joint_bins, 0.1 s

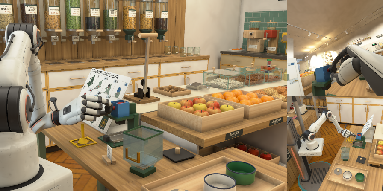R joints -46 57 100 -136 139 148, 610 165 159, 83 -51 -21, -25 -68 69, 18, tips 16 40 175, 28 94 178, 9 64 89, -15 61 80, -31 60 73. Torso joints 469. Base. Camera -333 -707 515, 79 57 -23, 58 -81 1

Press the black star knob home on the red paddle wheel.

126 128 130 127 130 124 5 128 128 128 128 128 128 128 128 128 128 128 128 128 128 128 128 128 128 128
